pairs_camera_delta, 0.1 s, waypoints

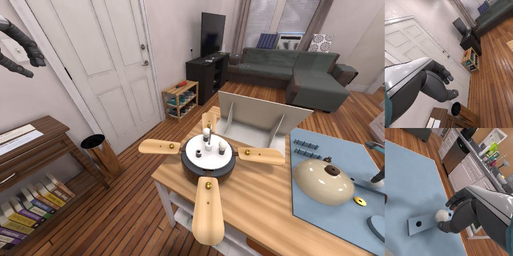R 737 197 500, 1 77 63, 98 -14 16, 45, tips 15 17 124, 21 76 125, 4 77 125. L -388 -149 309, -1 51 86, 5 86 -51, 26, tips 15 -26 124, 21 -68 125, 5 -68 125. Base. Head 0 39. Camera 545, 0 -78 -63

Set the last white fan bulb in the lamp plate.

R: position x=+0 y=+8 z=+6 rotation rx=-0.1 ry=+0.0 rz=+0.4 grip=+1 thumb thumb_x=+0 thumb_y=+0 thumb_z=+0 index index_x=+0 index_y=+0 index_z=+0 middle middle_x=+0 middle_y=+0 middle_z=+0 | L: position x=+0 y=+0 z=+0 rotation rx=-0.3 ry=+0.0 rz=+0.3 grip=-1 thumb thumb_x=+0 thumb_y=+0 thumb_z=+0 index index_x=+0 index_y=-1 index_z=+0 middle middle_x=+0 middle_y=+1 middle_z=+0 | base forward=+0 left=+0 turn_left=+0.0 | head pan=-0.8 tilt=+0.9
